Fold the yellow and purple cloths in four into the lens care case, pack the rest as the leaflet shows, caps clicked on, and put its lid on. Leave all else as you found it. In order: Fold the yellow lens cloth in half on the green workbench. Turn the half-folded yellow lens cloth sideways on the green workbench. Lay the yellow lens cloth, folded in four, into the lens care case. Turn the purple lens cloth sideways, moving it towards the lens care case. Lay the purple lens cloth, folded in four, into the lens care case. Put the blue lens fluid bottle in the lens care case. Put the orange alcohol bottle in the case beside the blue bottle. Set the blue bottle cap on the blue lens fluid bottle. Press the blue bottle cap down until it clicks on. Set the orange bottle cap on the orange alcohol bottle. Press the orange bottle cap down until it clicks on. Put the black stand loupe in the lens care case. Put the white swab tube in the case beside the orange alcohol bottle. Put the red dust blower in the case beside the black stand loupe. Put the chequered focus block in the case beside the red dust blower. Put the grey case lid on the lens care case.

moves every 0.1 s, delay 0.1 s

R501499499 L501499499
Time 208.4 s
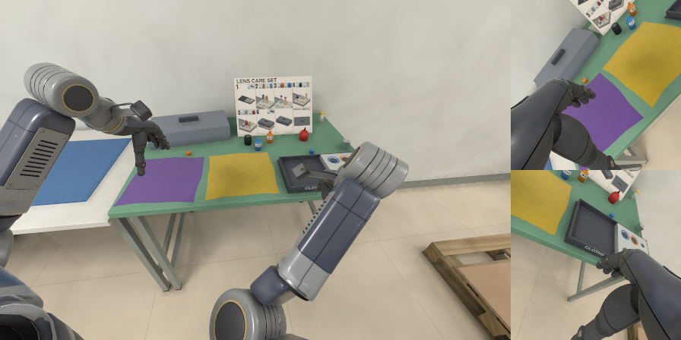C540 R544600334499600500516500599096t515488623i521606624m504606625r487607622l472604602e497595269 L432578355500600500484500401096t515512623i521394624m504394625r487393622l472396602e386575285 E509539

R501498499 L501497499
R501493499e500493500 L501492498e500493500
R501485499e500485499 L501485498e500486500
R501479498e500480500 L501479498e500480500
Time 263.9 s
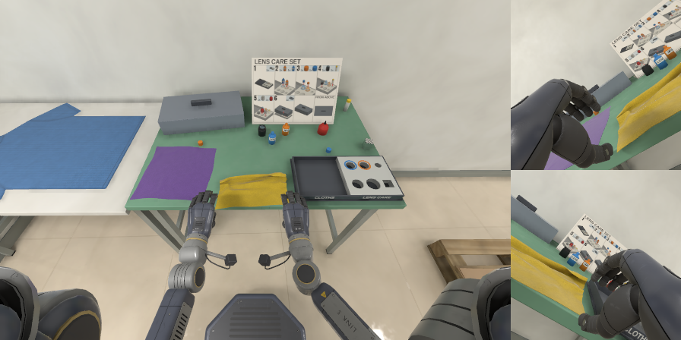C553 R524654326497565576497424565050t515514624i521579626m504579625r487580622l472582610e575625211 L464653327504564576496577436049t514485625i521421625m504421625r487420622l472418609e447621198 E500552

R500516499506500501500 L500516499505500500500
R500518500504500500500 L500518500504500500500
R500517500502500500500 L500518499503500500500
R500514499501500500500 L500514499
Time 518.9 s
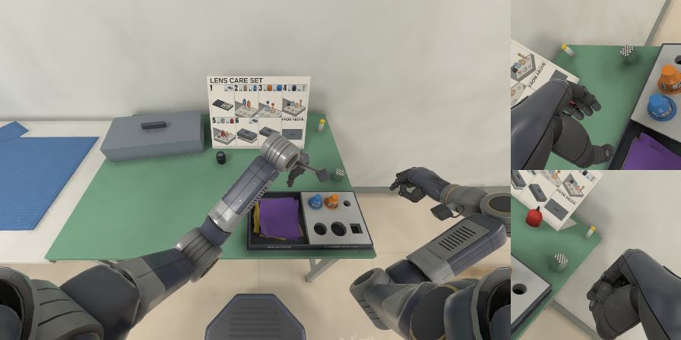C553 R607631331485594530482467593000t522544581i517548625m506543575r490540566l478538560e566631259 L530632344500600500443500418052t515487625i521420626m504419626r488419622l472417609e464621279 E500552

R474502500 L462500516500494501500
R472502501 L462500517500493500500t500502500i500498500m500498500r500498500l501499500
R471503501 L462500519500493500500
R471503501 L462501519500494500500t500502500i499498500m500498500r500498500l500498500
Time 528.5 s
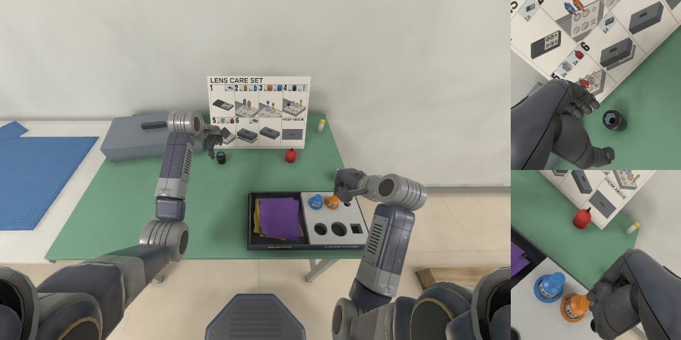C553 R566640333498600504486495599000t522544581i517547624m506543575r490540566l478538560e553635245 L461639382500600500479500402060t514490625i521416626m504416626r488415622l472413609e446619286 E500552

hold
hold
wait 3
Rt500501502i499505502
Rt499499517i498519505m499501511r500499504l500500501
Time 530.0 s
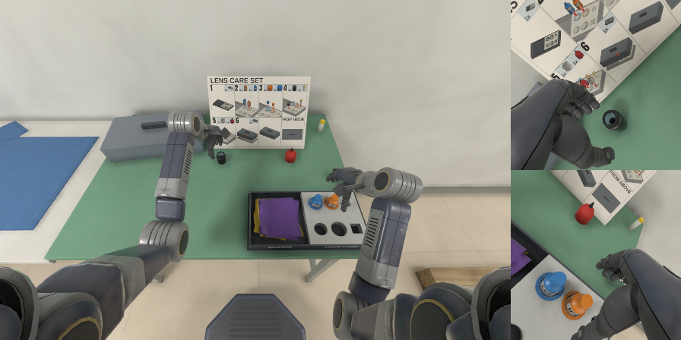C553 R566640333500600500486500599096t515489623i521605624m504601625r488601623l471599605e554634249 L461639382500600500479500402060t514490625i521416626m504416626r488415622l472413609e446619286 E500552

Rl500504498
hold
Rt500501501i500498501m500499500r500499500l499500500
Rl500499500
R500501499t500504502i500496502m500496500r500496500l500498501
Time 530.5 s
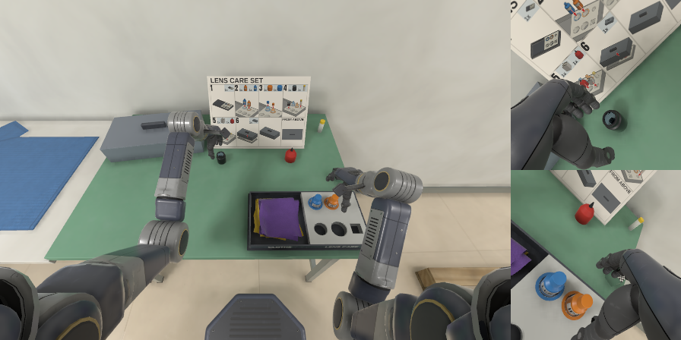C553 R566640333500600500486500599096t515488623i521606624m504606626r487606621l472604602e554634248 L461639382500600500479500402060t514490625i521416626m504416626r488415622l472413609e446619286 E500552

R500502499
R500503499t500505501i500495501m500496500r500494500l500499501
R500503499i500498500m500501500l500498502
R500503499t500506502i500498501m500499500r500495500l500495503
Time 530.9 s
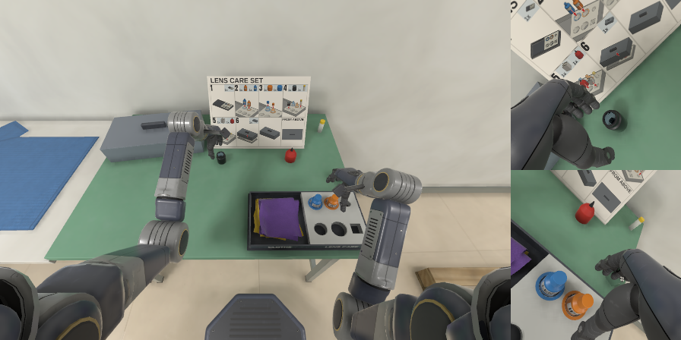C553 R566641333500600500486500599095t515492624i521601626m504602625r487602621l472602603e554634248 L461639382500600500479500402060t514490625i521416626m504416626r488415622l472413609e446619286 E500552

R500502499t500503500i500496500m500495500r500496500l500498501
R500502499t500508500m500489500r500494500l500494503
R500503499i500493499m500495500r500495500l500498501
R500503499t500507499i500494499m500495500r500494500l501493503
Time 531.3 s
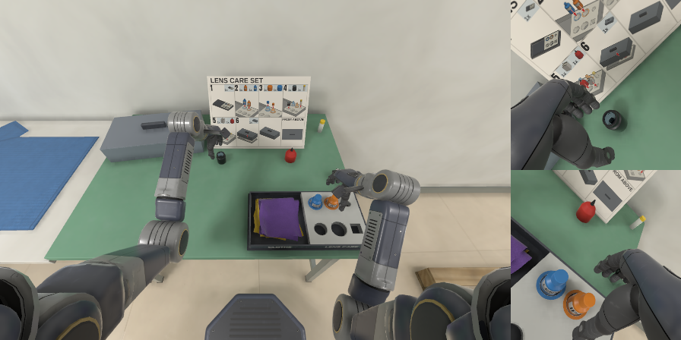C553 R566642333500600500486500599083t515498625i521596626m504597625r487595621l472598606e554634247 L461639382500600500479500402060t514490625i521416626m504416626r488415622l472413609e446619286 E500552

R500502499t500502500i500497500m500495500r500495500l501496501
R500502499t500503500i500495500m500495500r500494500l501496502
R500503499t500504500i500495500m500495500r500495500l500495501
R500503499t500509500i500491500m500495500r500494500l499495500
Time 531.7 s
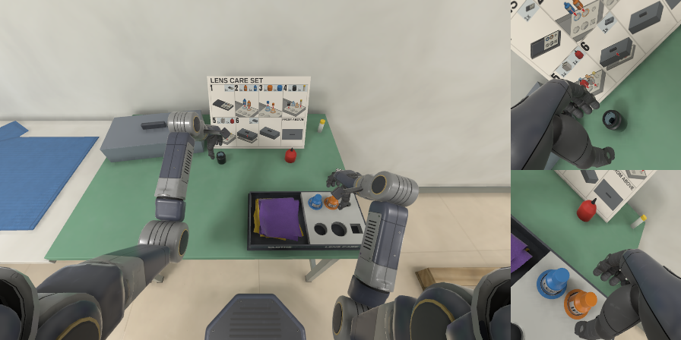C553 R566644333500600500486500599071t515504625i521590626m504590626r488589621l473590609e553635246 L461639382500600500479500402060t514490625i521416626m504416626r488415622l472413609e446619286 E500552

R500503499500500499500t500503500i500495500m500495500r500495500l500495500
R500503499t500508500i500495500m500495500r500495500l500495500
R499502499t500503500i500495500m500495500r500495500l500495500
R500502499t500508500m500495500r500495500l500494500
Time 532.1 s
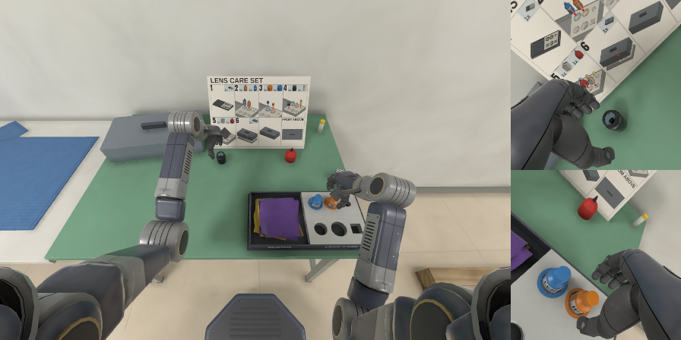C553 R566645333500600500486500599058t515511625i521582626m504584626r488582621l473584609e553635245 L461639382500600500479500402060t514490625i521416626m504416626r488415622l472413609e446619286 E500552

R500502499t500503500i500495500m500495500r500495500l500495500
R500502499t500503500i500495500m500495500r500495500l500495500
R500502499t500504500i500495500m500495500
Rt500501500i500499500m500499500
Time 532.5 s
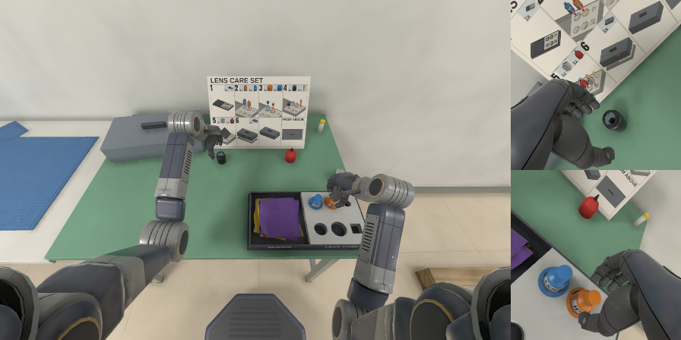C553 R566646333500600500486500599046t515517625i521576626m504578626r488576621l473577609e553635245 L461639382500600500479500402060t514490625i521416626m504416626r488415622l472413609e446619286 E500552

Rt500506499i500497499m500498499
Rt500501500i500499500m500499500
Rt500506499i500496500m500497500
Rt499500500i500501500m500499500
Rt500505500i500495500m500495500r500496500l500495500
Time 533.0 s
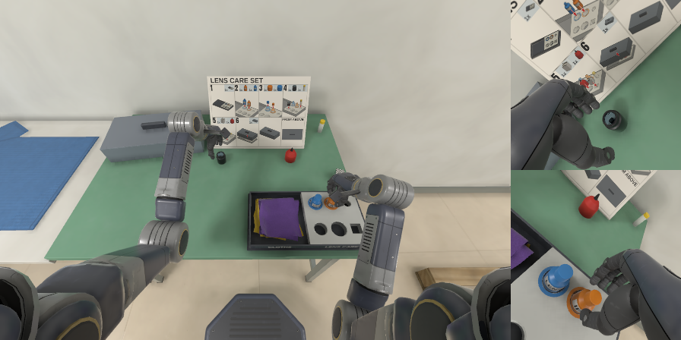C553 R566647333500600500486500599035t515523624i521571625m504574625r488574621l472576609e553635244 L461639382500600500479500402060t514490625i521416626m504416626r488415622l472413609e446619286 E500552

Ri500495500m500495500
Rt500504500i500496500m500495500r500496500l500495500
Rt500504500i500495500m500495500r500496500l500495500
Rt500504500i500495500m500495500r500496500l500495500
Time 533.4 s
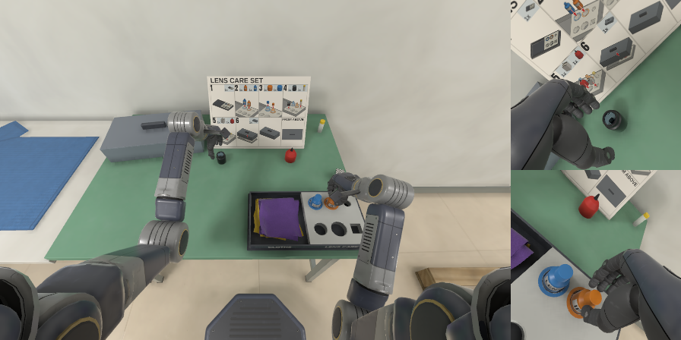C553 R566647333500600500486500599026t515526624i521567625m504568625r488569621l472570609e553635244 L461639382500600500479500402060t514490625i521416626m504416626r488415622l472413609e446619286 E500552

Rt500504500m500495500r500496500l500495500
Rt500504500i500495500m500495500r500496500l500495500
Rt499504500i500495500m500495500r500496500l500495500
Rt500502500i500499500m500495500r500496500l500495500
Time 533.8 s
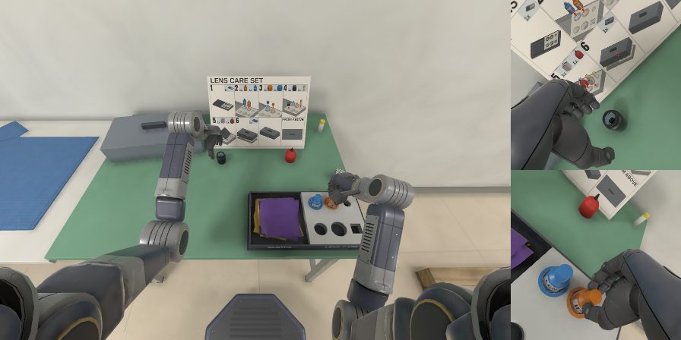C553 R566647333500600500486500599018t515530625i521562626m504563625r488565621l472564609e553635244 L461639382500600500479500402060t514490625i521416626m504416626r488415622l472413609e446619286 E500552

Rt500501500i500498500m500499500r500495500l500494500
Rt501506498i500497499r500493500
Rt501511497i500494498m500499499
Rt501511497m500497499
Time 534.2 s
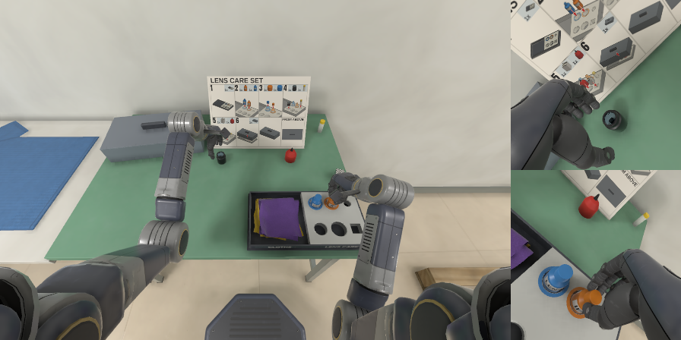C553 R566647333500600500486500599016t515530625i521561626m504562626r488558621l472557609e553635245 L461639382500600500479500402060t514490625i521416626m504416626r488415622l472413609e446619286 E500552

Rt501511497i500493498m500496498r500498500
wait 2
R500499499i499493498
R500498499t501511497
R500497499
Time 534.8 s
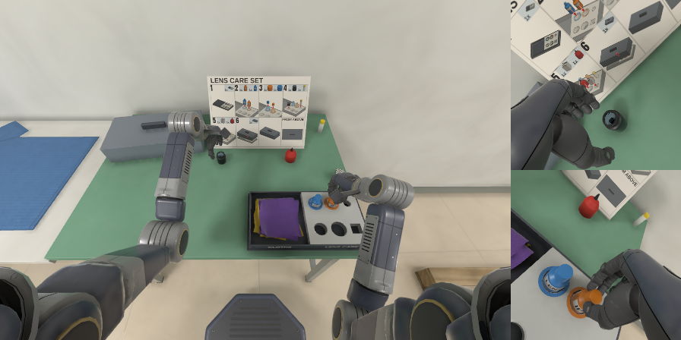C553 R566647333500600500486500599015t515531624i521560626m504561625r488555621l472557609e553635245 L461639382500600500479500402060t514490625i521416626m504416626r488415622l472413609e446619286 E500552

R500497499
R500497499
R500497499
hold
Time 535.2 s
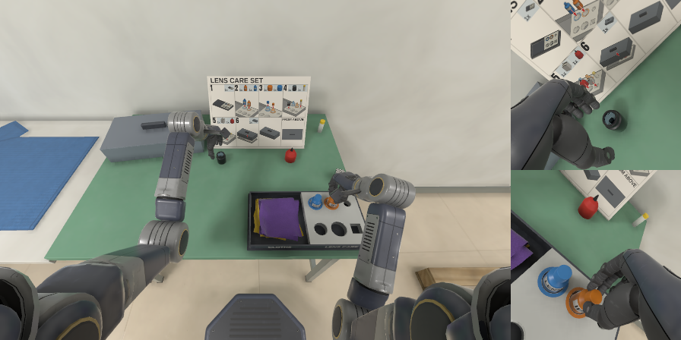C553 R566646333500600500486500599015t515531624i521560626m504561625r488555621l472557609e553635245 L461639382500600500479500402060t514490625i521416626m504416626r488415622l472413609e446619286 E500552

hold
hold
R499500499
R499502499
R500503499
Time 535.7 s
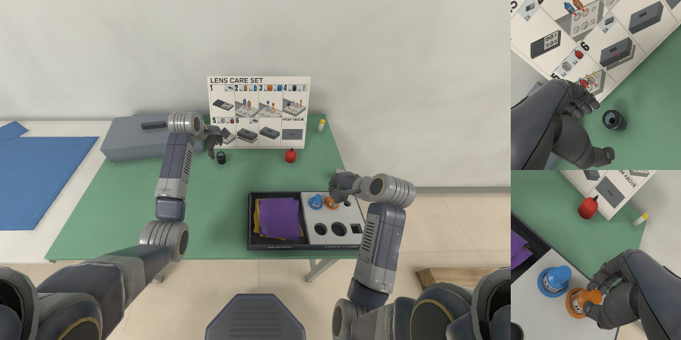C553 R566646333500600500486500599015t515531624i521560626m504561625r488555621l472557609e553635245 L461639382500600500479500402060t514490625i521416626m504416626r488415622l472413609e446619286 E500552

R500502499
hold
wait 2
Rt500506499i500496499m500498500
Rt500499500i500499500m500499500
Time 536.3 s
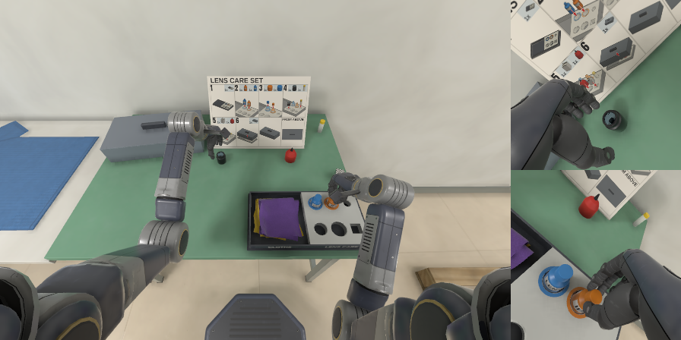C553 R566647333500600500486500599015t515531624i521560626m504561625r488555621l472557609e553635244 L461639382500600500479500402060t514490625i521416626m504416626r488415622l472413609e446619286 E500552

Rt500498500i500502500m500502500r500502500l500502500
Rt500498500i500503500m500503500r500503500l500503500
Rt500497500i500504500m500505500r500505500l500505500
Rt500493500i500509500m500508500r500512500l500509500
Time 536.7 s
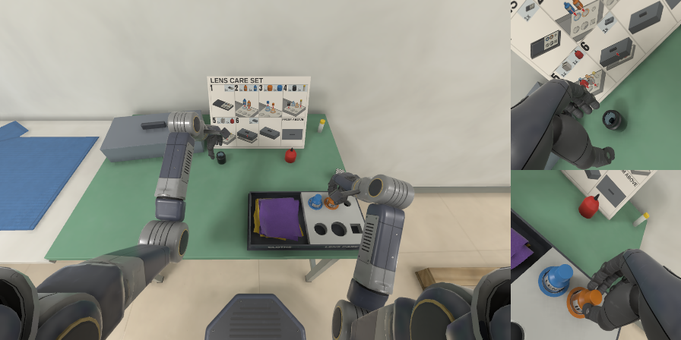C553 R566647333500600500486500599020t515529625i521563626m504564626r488557621l472559609e553635244 L461639382500600500479500402060t514490625i521416626m504416626r488415622l472413609e446619286 E500552

Rt500492500i500510500m500509500l500511501
Rr500510500l500510500
Rr500507500l501509500
Rr500505500
